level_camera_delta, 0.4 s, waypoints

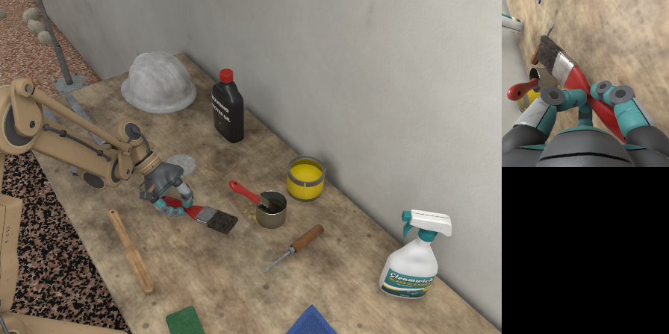R -167 861 712, 61 71 -36, -61 71 37, 13, tips 0 -10 111, 17 10 118, -18 11 118. Camera 941, 0 72 70, 100 0 0

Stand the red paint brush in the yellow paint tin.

R522423509523522483487t500500500i482489483m518490484
